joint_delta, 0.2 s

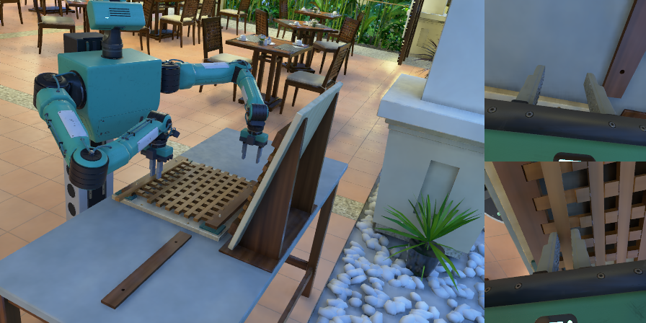R joints 76 16 -90 129 77 -96 8, 327 6 79, 0 -1 -100, 97 26 0, 17. L joints 91 85 -103 122 -96 79 -34, 429 438 72, 0 -1 -100, 95 31 0, 55. Torso joints 614. Base. Camera 1467 -943 863, -56 71 -43, 74 66 13

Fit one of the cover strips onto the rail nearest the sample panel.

R496421501447501497520492 L493527515435513502410500 B500500500
